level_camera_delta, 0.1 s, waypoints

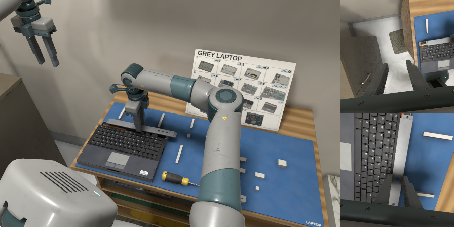R -129 809 716, 1 100 -1, 27 0 96, 28. L -452 543 797, 0 100 0, 96 0 -27, 50. Base. Camera 1696, 0 72 70, 100 0 0

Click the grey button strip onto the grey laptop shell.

R464504506501499500494 L501500500 B500500500
